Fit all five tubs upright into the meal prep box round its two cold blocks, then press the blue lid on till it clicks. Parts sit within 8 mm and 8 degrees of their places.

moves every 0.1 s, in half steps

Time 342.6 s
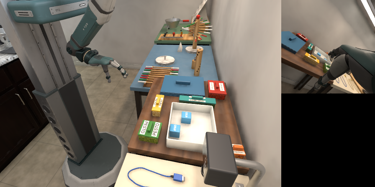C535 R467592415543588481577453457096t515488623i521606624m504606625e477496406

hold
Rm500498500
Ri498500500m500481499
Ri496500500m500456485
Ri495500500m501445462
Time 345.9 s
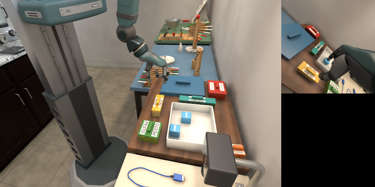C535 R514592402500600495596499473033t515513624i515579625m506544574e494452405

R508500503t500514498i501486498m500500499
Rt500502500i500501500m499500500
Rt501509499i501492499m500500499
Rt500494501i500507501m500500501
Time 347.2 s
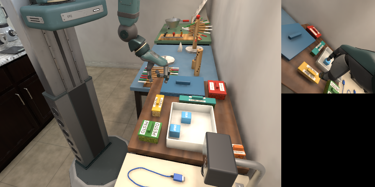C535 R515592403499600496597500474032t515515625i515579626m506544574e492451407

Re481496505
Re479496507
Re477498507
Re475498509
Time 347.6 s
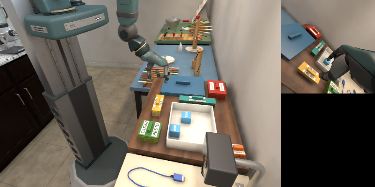C535 R515592403499600496597500474032t515515625i515579626m506544574e488451408

Re474498508
Re474500508
Re475500509
Re479502507
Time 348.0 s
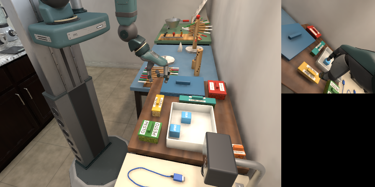C535 R514592403499600496597500474032t515515625i515579626m506544574e483451410

R500502500e484502505
Re488502503
hold
hold
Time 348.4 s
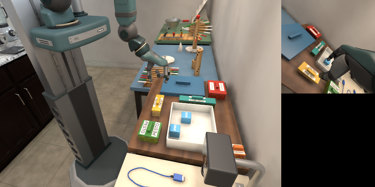C535 R515592403499600496597500474032t515515625i515579626m506544574e480451411

hold
hold
R498526499t500509500i500492500
R497556500t500513500i500488500
R500580500t500505500i500494500
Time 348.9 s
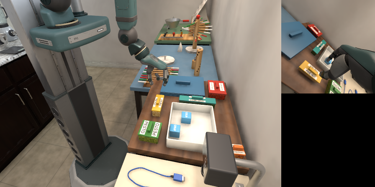C535 R514597403499600496597500474022t515521625i516573626m506544574e484457410

R500588500502500501500t501510498i501490498m500500499
R497572500t500503500i500496500m500500499
R497548500t501511497i501488497m500500499
R500522500t502521493i503478492m500500497
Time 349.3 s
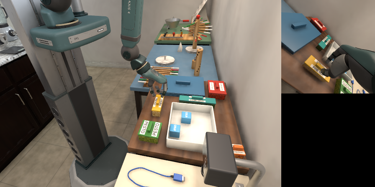C535 R514613403498600496596501474010t516529624i516564625m506544573e492472407

R500506500t500503499i500497499m500500501
Rt499492503i498510503
R498500499500500500500
hold
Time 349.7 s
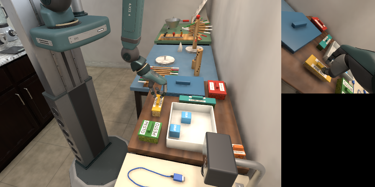C535 R514613403498600496596500474009t515530624i516564625m506544574e493473407

R500500500
hold
hold
R500514500t500507500i500496500
R500528500
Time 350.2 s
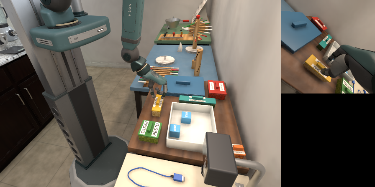C535 R514614403498600496596500474011t515528625i515565625m506544574e493474406

R500528500i500496500
R502518501t500506499i500495500
R500508500t500505500
Rt500500499i501495500
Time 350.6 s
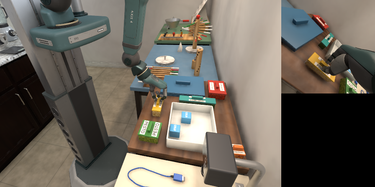C535 R514619403498600496596500474002t515535625i515560626m506544574e495478406

Rt500501499i500498499
R500502500498498499500t500505498i501495498m500500498
R499500502494490501500m500500497
R500498503488480503500
